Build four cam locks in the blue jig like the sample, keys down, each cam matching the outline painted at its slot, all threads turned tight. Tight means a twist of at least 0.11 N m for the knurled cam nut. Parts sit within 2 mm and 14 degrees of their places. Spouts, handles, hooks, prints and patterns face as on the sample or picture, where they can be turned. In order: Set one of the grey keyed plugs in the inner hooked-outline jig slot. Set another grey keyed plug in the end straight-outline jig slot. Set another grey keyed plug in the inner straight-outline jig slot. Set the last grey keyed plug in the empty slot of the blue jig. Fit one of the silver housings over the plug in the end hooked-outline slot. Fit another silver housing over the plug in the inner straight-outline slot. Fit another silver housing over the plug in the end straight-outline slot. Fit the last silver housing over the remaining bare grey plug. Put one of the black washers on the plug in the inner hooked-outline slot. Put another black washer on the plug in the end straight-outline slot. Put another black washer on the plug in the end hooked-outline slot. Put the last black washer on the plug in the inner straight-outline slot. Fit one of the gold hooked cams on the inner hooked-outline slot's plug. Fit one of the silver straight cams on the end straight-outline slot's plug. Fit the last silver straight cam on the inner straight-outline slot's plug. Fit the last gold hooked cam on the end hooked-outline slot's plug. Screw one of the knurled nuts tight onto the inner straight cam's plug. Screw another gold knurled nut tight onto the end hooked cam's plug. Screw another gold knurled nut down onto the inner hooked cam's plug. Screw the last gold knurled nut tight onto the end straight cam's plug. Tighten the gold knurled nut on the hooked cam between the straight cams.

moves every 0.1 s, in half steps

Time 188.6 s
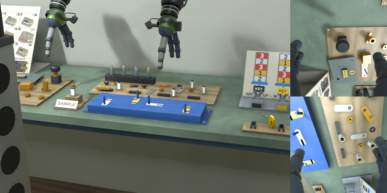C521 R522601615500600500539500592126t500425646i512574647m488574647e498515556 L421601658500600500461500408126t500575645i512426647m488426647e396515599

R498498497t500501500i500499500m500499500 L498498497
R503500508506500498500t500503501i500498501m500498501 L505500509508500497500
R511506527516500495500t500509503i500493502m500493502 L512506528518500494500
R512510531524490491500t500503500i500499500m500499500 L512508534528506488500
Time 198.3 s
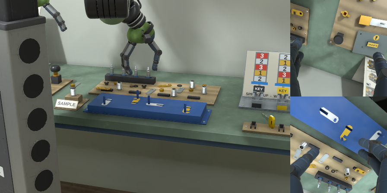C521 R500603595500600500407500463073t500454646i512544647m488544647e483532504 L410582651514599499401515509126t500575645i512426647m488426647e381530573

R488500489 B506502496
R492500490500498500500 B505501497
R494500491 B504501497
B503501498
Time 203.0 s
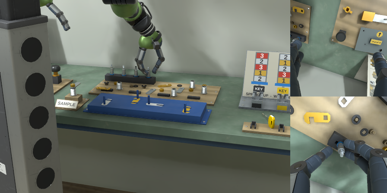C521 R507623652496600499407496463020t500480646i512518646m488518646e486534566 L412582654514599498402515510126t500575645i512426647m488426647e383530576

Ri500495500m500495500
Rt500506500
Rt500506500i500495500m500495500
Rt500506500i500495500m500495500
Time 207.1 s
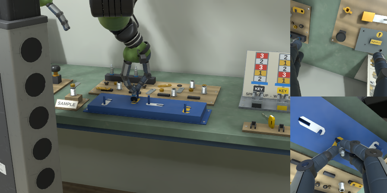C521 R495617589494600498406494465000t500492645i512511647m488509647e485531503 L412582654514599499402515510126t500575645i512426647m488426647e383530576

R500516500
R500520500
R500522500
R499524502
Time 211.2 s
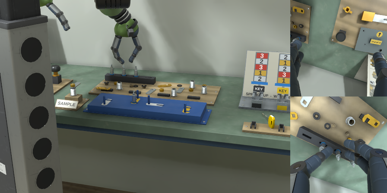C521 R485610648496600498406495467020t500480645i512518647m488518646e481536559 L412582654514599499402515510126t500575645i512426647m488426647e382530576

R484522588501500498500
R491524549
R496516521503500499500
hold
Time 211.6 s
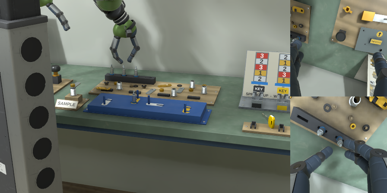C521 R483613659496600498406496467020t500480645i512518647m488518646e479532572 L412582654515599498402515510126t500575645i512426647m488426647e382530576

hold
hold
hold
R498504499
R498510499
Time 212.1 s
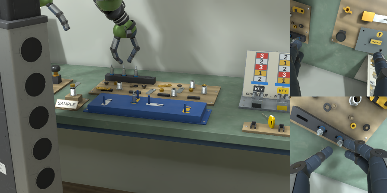C521 R483613660496600499406496467020t500480645i512518647m488518646e479532572 L412582654514599498402515510126t500575645i512426647m488426647e383530576

R497520498
R499528497
R499534497
R499536497
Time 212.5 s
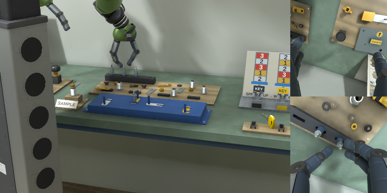C521 R482617660496600499406496467020t500480645i512518647m488518646e479531574 L412582654514599498402515510126t500575645i512426647m488426647e383530576

R499532497
R499526497
R499518497
hold
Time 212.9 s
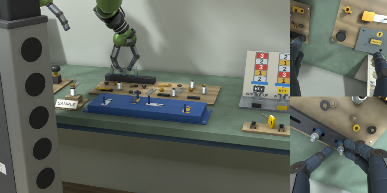C521 R482622660496600499406496467020t500480645i512518647m488518646e478530576 L412582654514599498402515510126t500575645i512426647m488426647e383530576

hold
Rt500503500i500496500m500496500
Rt500504500i500495500
Rm500495500
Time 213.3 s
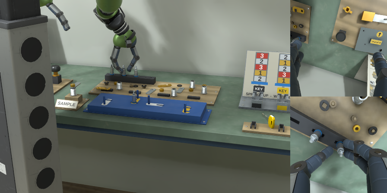C521 R482623659496600499406496467018t500482645i512517647m488517646e478530576 L412582654514599498402515510126t500575645i512426647m488426647e383530576

Rt500504500i500495500m500495500
Rt500504500i500495500m500495500
Rt500504500i500495500m500495500
Rt500504500i500495500m500495500
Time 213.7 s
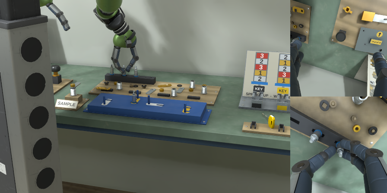C521 R482623659496600499406496467007t500486645i512511647m488511647e478530576 L412582654514599498402515510126t500575645i512426647m488426647e383530576

Rt500504500i500495500m500495500
Rt500499500i500499500m500495500
Rt500502499i500498499m500498499
Rt500505498i500496498m500497498
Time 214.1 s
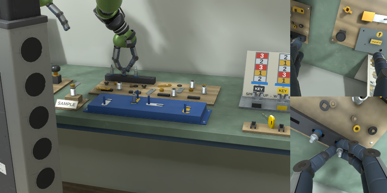C521 R482623659496600499406496467003t500487645i512508647m488507647e478530576 L412582654515599498402515510126t500575645i512426647m488426647e383530576

Rm500499498
Rt500504499
hold
Rm500497500
hold
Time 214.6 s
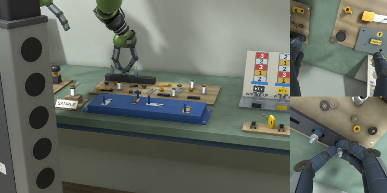C521 R482623659496600499406496467002t500489645i512508647m488508646e478530576 L412582654514599498402515510126t500575645i512426647m488426647e383530576

hold
Rm500498499
Rt500504498
R499496497
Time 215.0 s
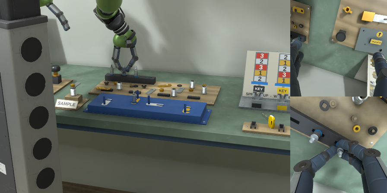C521 R482623659496600499406496467002t500489645i512508647m488508647e478530576 L412582654515599498402515510126t500575645i512426647m488426647e383530576

hold
Rm500497499
hold
hold
R499482497i500496498
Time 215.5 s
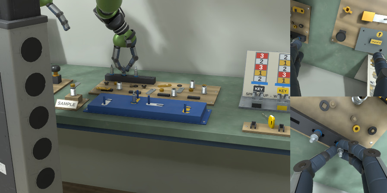C521 R482622659496600499406496467001t500489645i512508647m488508647e478530576 L412582654514599498402515510126t500575645i512426647m488426647e383530576

R499464494
R497444479
R495436458t500504498
R488448420m500496498
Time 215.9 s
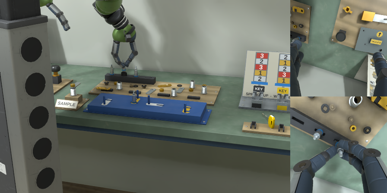C521 R482616657496600499406496467001t500489645i512508646m488508647e479532571 L412582654515599498402515510126t500575645i512426647m488426647e383530576

R482464390501500498500
R479482366
R479490356
R478496353
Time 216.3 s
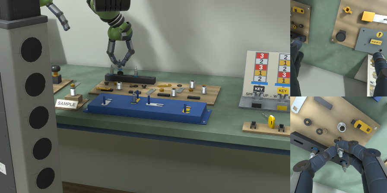C521 R479612640497600500406497467001t500489644i512507646m488507646e481537551 L412582654515599498402515510126t500575645i512426647m488426647e383530576

R478498353
R478500353
R478500353
R480500354
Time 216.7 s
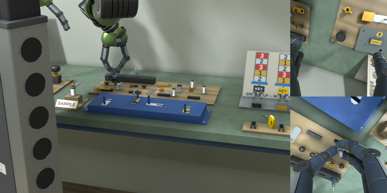C521 R476611620497600500406497467001t500489644i512507646m488507646e486538531 L412582654515599498402515510126t500575645i512426647m488426647e383530576

R481504360
R485518386498500499500
R490532418
R494530455
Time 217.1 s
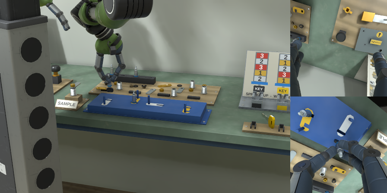C521 R473613598498600500406498467001t500489644i512507646m488507646e494535518 L412582654514599499402515510126t500575645i512426647m488426647e383530576

hold
R497508493
hold
hold
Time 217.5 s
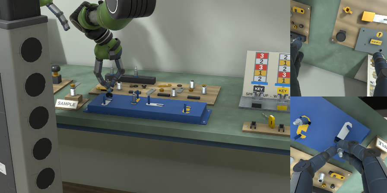C521 R472616596498600499406498467001t500489644i512507646m488507646e495535517 L412582654514599498402515510126t500575645i512426647m488426647e383530576

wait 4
R499500502
hold
hold
hold
R500504500501506503500
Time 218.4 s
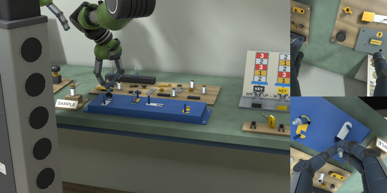C521 R472616596498600499406498467001t500489644i512507646m488507646e495535517 L412582654514599498402515510126t500575645i512426647m488426647e383530576

R500508500499512504500
R500512500499512504500
R500514500
R500516500
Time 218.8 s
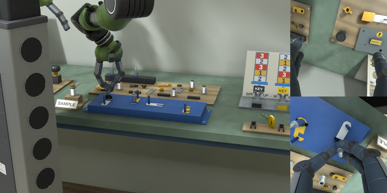C521 R472618596496600499404496472001t500489644i512507646m488507646e494535518 L412582654514599498402515510126t500575645i512426647m488426647e383530576

R501520498
R501522498
R501524498
R500522500
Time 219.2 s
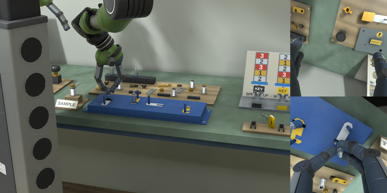C521 R472621596496600499404496472001t500489644i512507646m488507646e494535519 L412582654514599499402515510126t500575645i512426647m488426647e383530576

R500520500
R500514500
hold
hold
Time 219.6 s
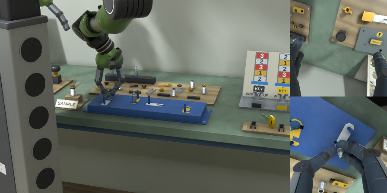C521 R472624596496600499404496472001t500489644i512507646m488507646e493536519 L412582654514599498402515510126t500575645i512426647m488426647e383530576

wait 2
Rt500504499i500497499m500498499
Rt500499500i500502500m500502500
Rt500495500i500507500m500507500
Rt500494501i500508500m500508500
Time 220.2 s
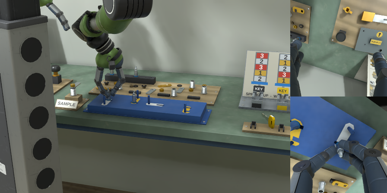C521 R472624596496600499404496472004t500488645i512510646m488509646e493536519 L412582654514599498402515510126t500575645i512426647m488426647e383530576

Rt500495501i500508500m500508500
Ri500504501m500504501
Ri500502500
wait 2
R498480499t500498500i500502500m500502500
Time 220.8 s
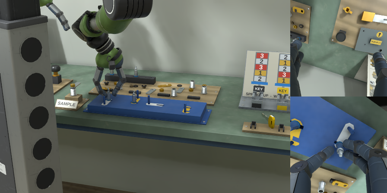C521 R472624596496600499404496472016t500483646i512516646m488516647e493536519 L412582654514599498402515510126t500575645i512426647m488426647e383530576

R499458502
R506436516500498500500
R514428536500494500500
R527442571500488500500
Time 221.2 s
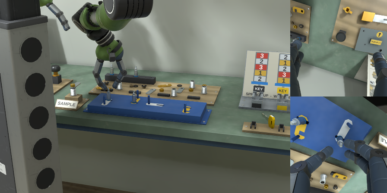C521 R473616598496600499404495471020t500481646i512518647m488518647e493535518 L412582654514599499402515510126t500575645i512426647m488426647e383530576

R536460601500484500500
R545478624500480500500
R548486633501478498500
R551490635501478498500
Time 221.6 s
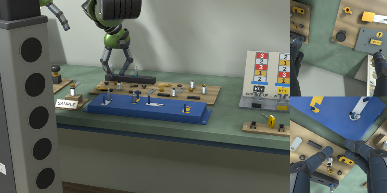C521 R478611612495600498407495464020t500481646i512518647m488518647e487537527 L412582654514599499402515510126t500575645i512426647m488426647e382530576

R551490635501476498500
R551490635501476498500
R551488635501476498500
R551490635502478497500
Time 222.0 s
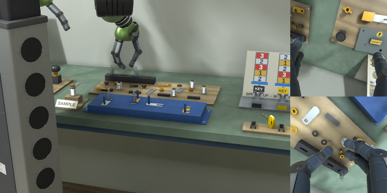C521 R487610636496600498413495451020t500481646i512518647m488518647e483538544 L412582654514599498402515510126t500575645i512426647m488426647e382530576

R549494629502480497500
R540508606503484499500
R528524574503488499500
R515524542
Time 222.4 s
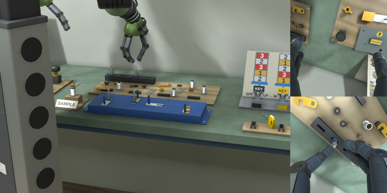C521 R493611654497600498418496443020t500481646i512518647m488518647e483535560 L412582654514599498402515510126t500575645i512426647m488426647e382530576

hold
hold
hold
hold
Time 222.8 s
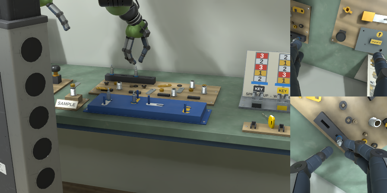C521 R494613656497600498419496442020t500481646i512518647m488518647e483535563 L412582654514599498402515510126t500575645i512426647m488426647e382530576

R499500497
hold
hold
hold
R501498496
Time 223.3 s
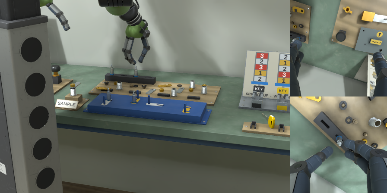C521 R494613656497600499419497442020t500481646i512518647m488518647e483535563 L412582654514599498402515510126t500575645i512426647m488426647e383530576

hold
hold
hold
R499506497
R499512497
